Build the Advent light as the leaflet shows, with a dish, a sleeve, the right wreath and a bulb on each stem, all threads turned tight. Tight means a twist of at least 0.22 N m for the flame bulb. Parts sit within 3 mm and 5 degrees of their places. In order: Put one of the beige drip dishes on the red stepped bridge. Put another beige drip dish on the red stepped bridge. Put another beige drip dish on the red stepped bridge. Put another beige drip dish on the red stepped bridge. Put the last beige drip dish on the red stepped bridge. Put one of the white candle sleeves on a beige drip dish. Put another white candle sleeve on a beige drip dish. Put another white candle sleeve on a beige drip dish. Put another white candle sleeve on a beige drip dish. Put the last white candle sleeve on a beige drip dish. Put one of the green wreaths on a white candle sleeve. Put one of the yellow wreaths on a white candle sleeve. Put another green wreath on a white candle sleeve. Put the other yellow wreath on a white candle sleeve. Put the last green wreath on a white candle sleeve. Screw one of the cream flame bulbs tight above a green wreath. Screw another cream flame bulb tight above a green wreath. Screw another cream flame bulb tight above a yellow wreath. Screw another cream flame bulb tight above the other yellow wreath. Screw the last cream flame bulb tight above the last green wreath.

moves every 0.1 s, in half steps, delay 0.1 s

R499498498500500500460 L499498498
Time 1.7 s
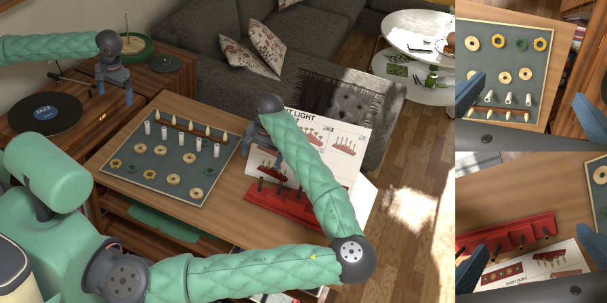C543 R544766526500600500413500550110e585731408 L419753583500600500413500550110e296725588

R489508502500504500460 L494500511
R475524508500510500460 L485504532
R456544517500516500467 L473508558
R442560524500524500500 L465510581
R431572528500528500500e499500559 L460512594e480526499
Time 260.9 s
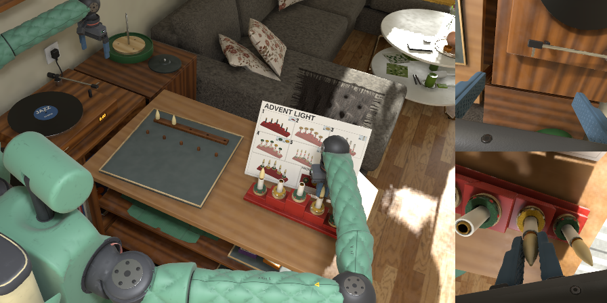C543 R601803524500600500600500496018e589754397 L382768679500600500413500550110e294739591

R500498500500606500500e501494513
R499498498500608500500
R499498498500604500500
R500496500500606500500
R500498500500604500500e501494513
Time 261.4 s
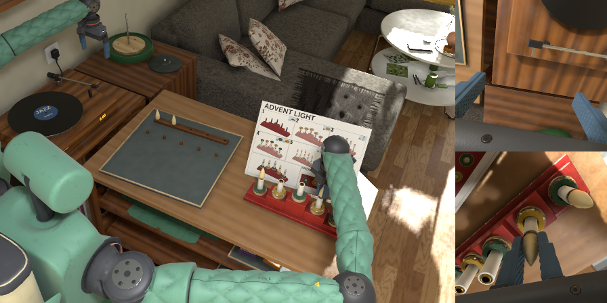C543 R601803524500600500541500409018e589754397 L382768679500600500413500550110e294739591

R499498498500604500500
R499498498500604500500
R500498500500606500500
R499498498500604500500e501494513
R499498498500606500500
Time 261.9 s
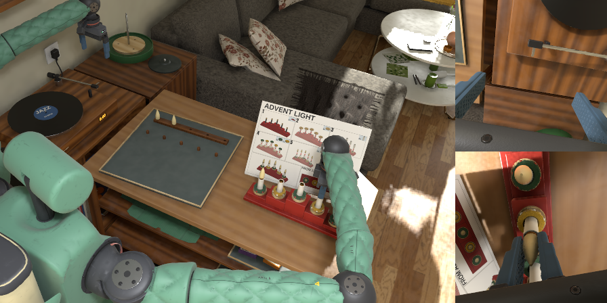C543 R601803524500600500445500416018e589753397 L382768679500600500413500550110e294739591

R499498498500604500500
R499498498500598500500
R499496498500562500500
R499496498500522500500
hold
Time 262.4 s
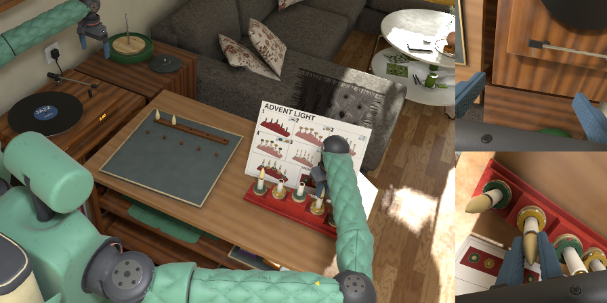C543 R601803524500600500405500468018e589753397 L382768679500600500413500550110e294739591

hold
R499496498500500500510
R499496498500500500508
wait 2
R499498498500492500500e501494513
R499498498500456500500e501494513
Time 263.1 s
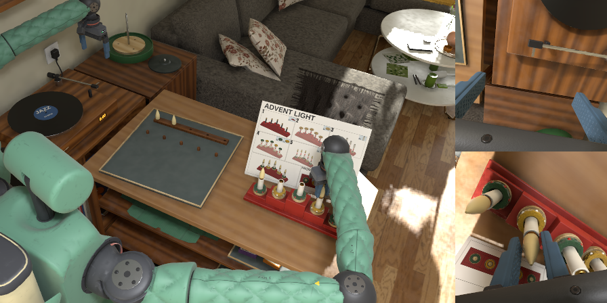C543 R601803524500600500405500468026e589753397 L382768679500600500413500550110e294739591

R499496498500416500500
R499496498500398500500
R499498498500398500500
R499498498500394500500e502500517
R499496498500394500500
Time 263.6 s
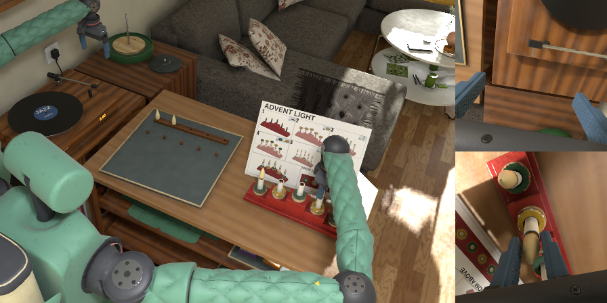C543 R601803524500600500459500409026e589753397 L382768679500600500413500550110e294739591

R499496498502394499500
R499498498500396500500e501502510
R499498498500396500500
R499496498500394500500
R499496498500394500500e502502514
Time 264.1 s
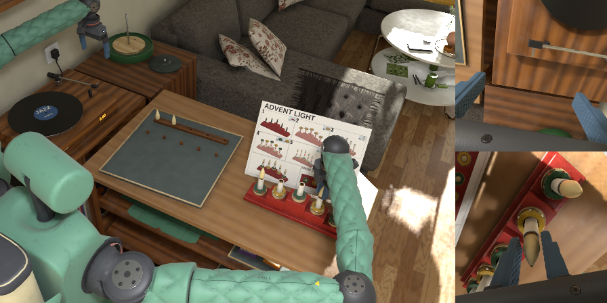C543 R601803524500600500546500411026e589754397 L382768679500600500413500550110e294739591

R499498498500396500500
R499496498500396500500
R497498497500394500500e501500510
R499496498500396500500
R499496498500396500500
